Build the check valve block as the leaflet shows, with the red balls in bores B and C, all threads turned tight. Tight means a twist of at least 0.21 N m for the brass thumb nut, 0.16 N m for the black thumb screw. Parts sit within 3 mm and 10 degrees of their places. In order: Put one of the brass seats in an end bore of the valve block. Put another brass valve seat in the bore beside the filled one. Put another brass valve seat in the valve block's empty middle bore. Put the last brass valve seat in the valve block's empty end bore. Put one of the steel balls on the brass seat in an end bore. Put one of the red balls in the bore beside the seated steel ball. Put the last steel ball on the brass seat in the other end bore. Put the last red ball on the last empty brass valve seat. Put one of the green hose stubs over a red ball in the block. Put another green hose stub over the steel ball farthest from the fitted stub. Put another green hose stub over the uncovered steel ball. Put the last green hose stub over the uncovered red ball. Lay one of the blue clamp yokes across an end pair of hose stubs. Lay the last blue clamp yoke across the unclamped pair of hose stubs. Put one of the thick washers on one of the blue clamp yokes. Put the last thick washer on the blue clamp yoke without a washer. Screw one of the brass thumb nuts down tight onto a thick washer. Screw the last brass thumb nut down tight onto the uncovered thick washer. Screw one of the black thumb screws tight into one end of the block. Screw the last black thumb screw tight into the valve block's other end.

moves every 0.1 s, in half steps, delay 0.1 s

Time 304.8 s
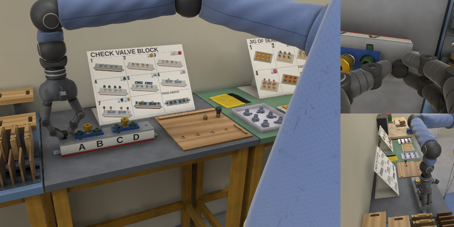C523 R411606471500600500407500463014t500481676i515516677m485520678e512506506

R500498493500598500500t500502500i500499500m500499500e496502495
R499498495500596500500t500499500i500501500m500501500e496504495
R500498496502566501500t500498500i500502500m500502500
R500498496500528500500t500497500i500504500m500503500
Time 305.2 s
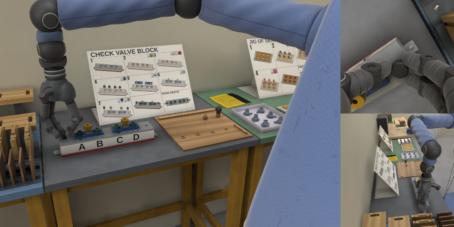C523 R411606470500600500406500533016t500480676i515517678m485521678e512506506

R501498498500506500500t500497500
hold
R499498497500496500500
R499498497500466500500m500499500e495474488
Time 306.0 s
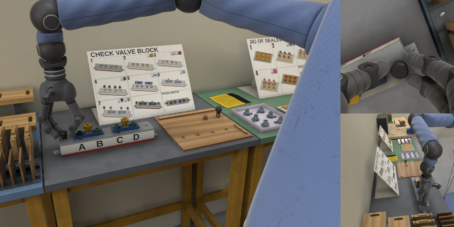C523 R411606470500600500400500501023t500477676i515522678m485523678e512501505

R500496500500398500500i500501500e496468484
R500498500500396500500
R498498499500398500500
R498496499500398500500e494468478
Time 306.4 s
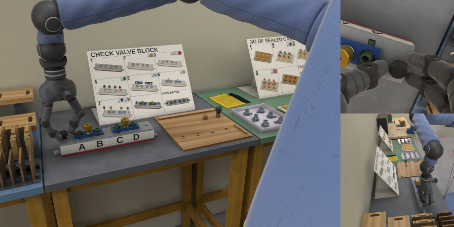C523 R411606471500600500433500426024t500476676i515523678m485523678e512492502

R499498497500396500500
R498496496500396500500
R497498498500396500500e493466473
R497496498502396501500
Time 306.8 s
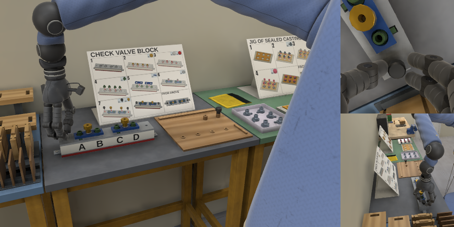C523 R411606471500600499503499400025t500475677i515523678m485523678e511484497

R499496497502392501500
R500498496500392500500
R499498497500392500500e493464464
R499498497500390500500
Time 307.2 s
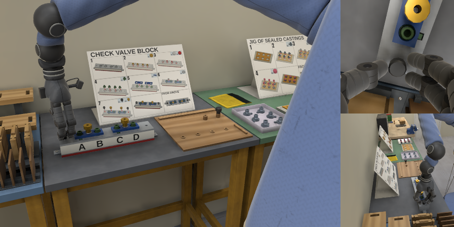C523 R410606471500600500573500432025t500475676i515523678m485523678e511475490

R499494495500388500500
R500496496500386500500
R501498494500388500500e492464454
R502498497500388500500
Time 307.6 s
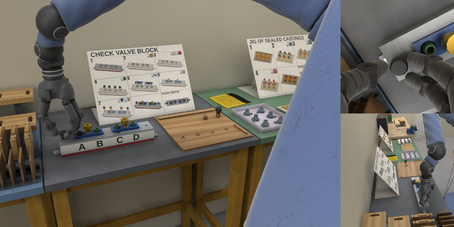C523 R410606470501600500600499497025t500475676i515523678m485523678e510468483

R500496496500388500500
R502496497499386502500
R502496497499390502500
R504496498500394500500
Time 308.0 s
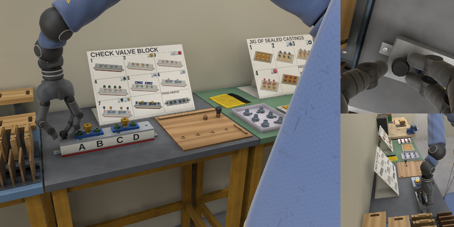C523 R410606470500600500561500579025t500475676i515523678m485523678e509458470

R502498497500400500500
R501496498500400500500e495496481
R504498498500402500500t500505500i500495500m500495500e496506502
R503498499500402500500e498508508
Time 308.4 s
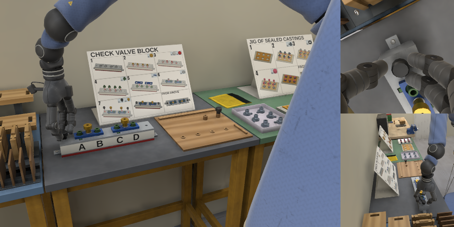C523 R410606470500600500500500600025t500475676i515523678m485523678e508455464

R503498499500404500500t500505500m500501500e497508505
R501498498500434500500t500505500i500495500
Rt500501500i500499500m500498500
R501496498500496500500t500505498i500497499m500492498
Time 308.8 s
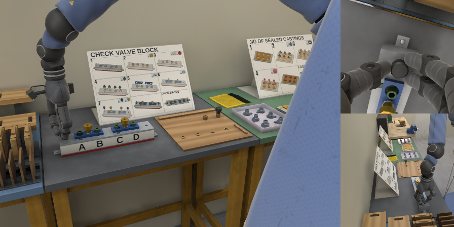C523 R411606470500600500439500579017t500480677i515518678m485523678e508455464

Rt500508497i500495498m500491498
R501498498500504500500
R501498498500538500500t500508497i500495498m500492498
R499498497500582500500t500508497
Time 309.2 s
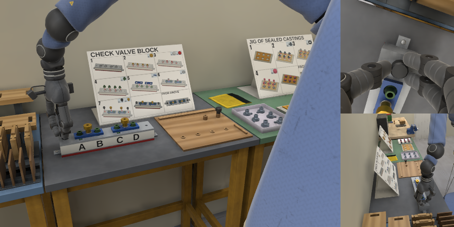C523 R411606470500600500442500581015t500481677i515517678m485521678e509456466

R499498497500608500500i500495498m500491497
R499498497500612500500t500510496i500494498m500491497
R501498498500610500500t500511496i500493498m500490497e502554565
R502498497500608500500
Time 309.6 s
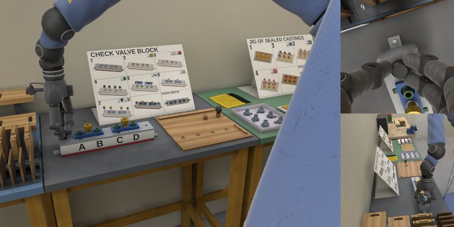C523 R410606470500600500505500600014t500482676i515517678m485520678e510461475

R502498497500612500500
R502498497500612500500m500490497
R502498497500614500500
R503498495500612500500
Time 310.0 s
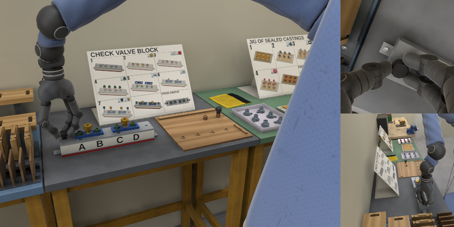C523 R410606471500600500582501558014t500481677i515516678m485519678e511473489

R503498495500612500500
R503498495500610500500e493548524
R504498493498608499500
R504498493498608499500
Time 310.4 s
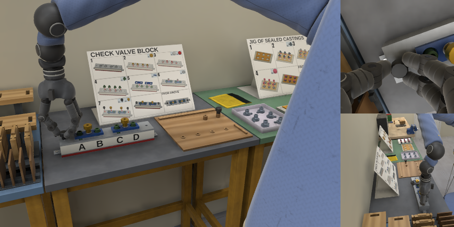C523 R410606472499600500599501489014t500481677i515516678m485519678e511480495

R502498492500608500500
R502498492500604500500
R502498492500602500500e491544511
R502500492498602499500e490538506
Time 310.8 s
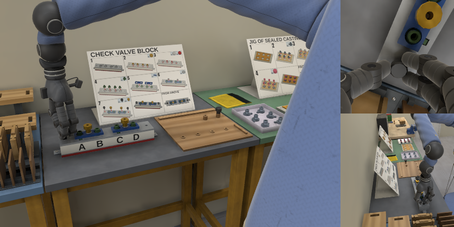C523 R410606472499600500555500417014t500480677i515515678m485518678e512491501

R501498491498602499500
R501498491500602500500
R502498492500602500500
R501498491500604500500
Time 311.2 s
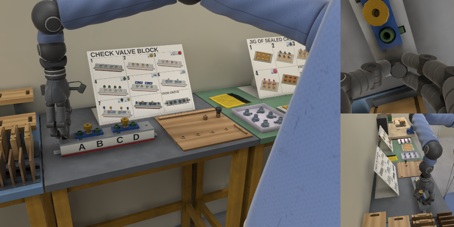C523 R411606472500600500492500400014t500480677i515515678m485518678e512496504

R500498493500604500500e494534503
R501500491500602500500
R501498491500600500500t500513495i500495498m500492497
R500498493500598500500e495530501
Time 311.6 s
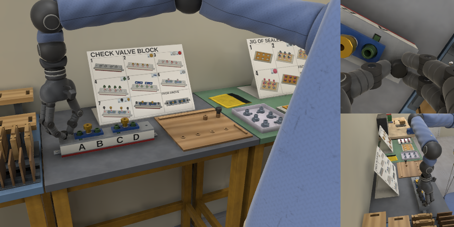C523 R411606471500600500426500433014t500481677i515515678m485519678e512503506

R500500493500596500500e497520501
R500498493500598500500t500509497i500496499m500494498e496506495
R500498493500598500500t500502499i500499499m500498499e496504495
R500498493500596500500t500499500i500501500m500501500e494504494
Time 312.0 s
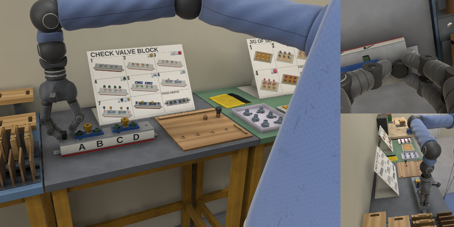C523 R411606471500600500400500508014t500481677i515516678m485520678e512507506

R500498496500566500500t500497500i500502500m500502500
Rt500496500i500503500m500502500
R501500498500506500500t500495500i500504500m500503500
Ri500504500
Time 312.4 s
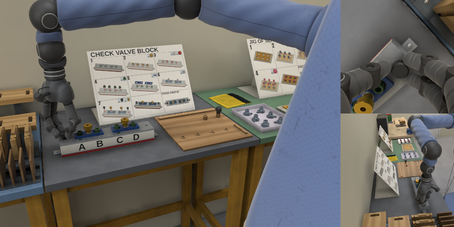C523 R411606470500600500410500545019t500479677i515518678m485523679e511507506

Rt500498500i500503500
R499496497502496501500i500502500m500500499
R499496497502464501500e498478492
R501498498500426500500i500501500m500499500e498462487
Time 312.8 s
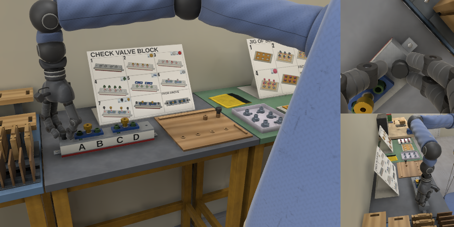C523 R411606470500600500410500544026t500475677i515522678m485525679e511507506

R501496498500404500500m500499500
R501498498500396500500
R500496500500398500500
R500498500500398500500e494468483
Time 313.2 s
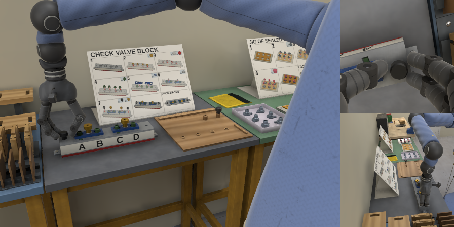C523 R411606471500600500402500482026t500475677i515523678m485524678e512499504

R498496499500396500500
R498496499500398500500
R498498499500398500500
R498498499500398500500e493466475
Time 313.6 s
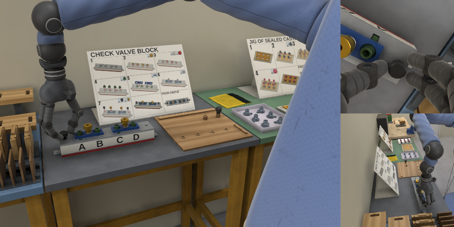C523 R411606471500600500440500420025t500475677i515523678m485523678e512492502

R499496497500398500500
R499496497500396500500
R499498497500394500500
R498498496502394501500e493462468
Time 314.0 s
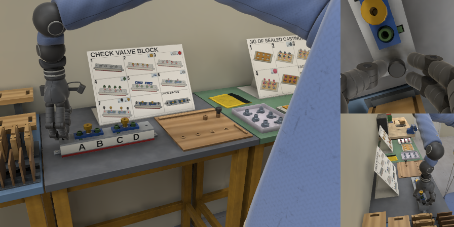C523 R410606471500600499522499402026t500475677i515523678m485523678e511482496

R498496496502392501500
R500496496500392500500
R500498496500388500500e492464461
R498496496500388500500
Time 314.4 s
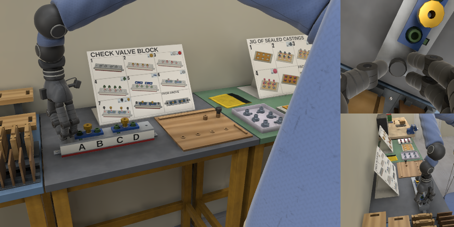C523 R410606471500600500585500448026t500475677i515523678m485523678e510473488

R499496497500388500500
R500498496500386500500
R502498497500388500500e494466455
R501496494500388500500
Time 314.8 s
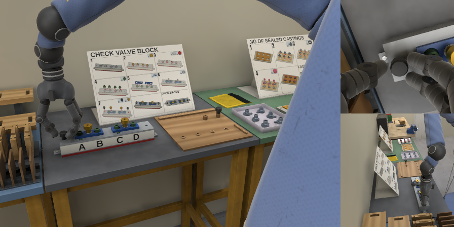C523 R410606470501600500596499528026t500475677i515523678m485523678e509464478

R502496497500388500500
R502496497499388502500
R504498498499390502500
R504498498500394500500e491486463
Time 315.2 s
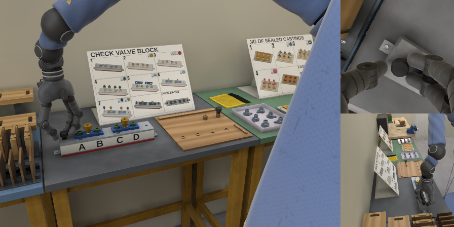C523 R410606470500600500553500585026t500475677i515523678m485523678e509459470

R501496498500398500500e493498480
R502498497500402500500t500505500i500495500m500495500e497506498
R503498499500402500500e497508505
R503496499500406500500t500505500m500499500e497506505
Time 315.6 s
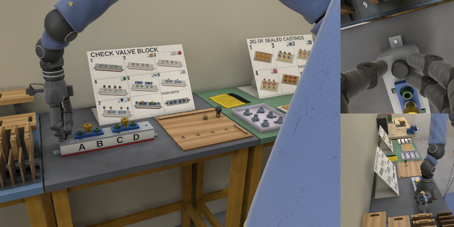C523 R411606470500600500481500598024t500476677i515522678m485523678e508456465

R503496499500438500500t500505500i500495500m500501500
R502498497500476500500t500502499i500499500m500498499
Rt500505498i500496499m500493498
Rt500508496i500494497m500491497
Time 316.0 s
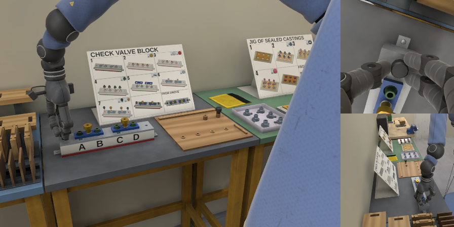C523 R411606470500600500439500579017t500480677i515519678m485521678e508455465

R501498498500506500500t500507497
R499496497500542500500t500508497m500491498
R499496497500584500500
R499498497500608500500
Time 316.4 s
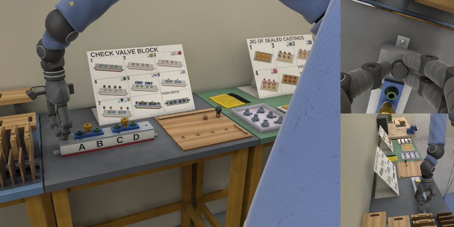C523 R411606470500600500449500586015t500481676i515517677m485520678e509456466

R499498497500614500500t500509497i500494498m500490497e503548564
R499498497500612500500t500510496i500493498m500489496e502556568
R501496498500612500500t500510496
R502496497500612500500
